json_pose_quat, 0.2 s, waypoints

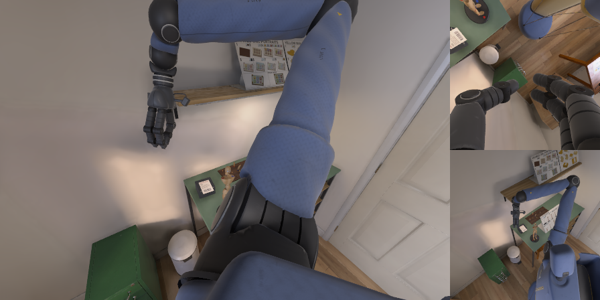R 430 -465 606, 5 28 -96, -19 95 27, 22, tips 0 -23 176, 15 23 177, -15 21 177. Base. Head -72 32. Camera 80 -95 858, 26 -80 -53, -95 -31 0
{"arm": {"position": [0.430, -0.465, 0.606], "rotation": [0.036, -0.089, 0.986, 0.138], "gripper": 0.022, "thumb": [0.000, -0.023, 0.176], "index": [0.015, 0.023, 0.177], "middle": [-0.015, 0.021, 0.177]}, "base": [0.000, 0.000, 0.000], "head": [-1.253, 0.558]}

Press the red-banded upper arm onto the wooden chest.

{"arm": {"position": [0.445, -0.388, 0.546], "rotation": [-0.023, 0.009, 0.974, 0.225], "gripper": 0.028, "thumb": [0.000, -0.026, 0.177], "index": [0.015, 0.024, 0.178], "middle": [-0.015, 0.024, 0.178]}, "base": [0.001, 0.000, 0.000], "head": [-1.246, 0.558]}
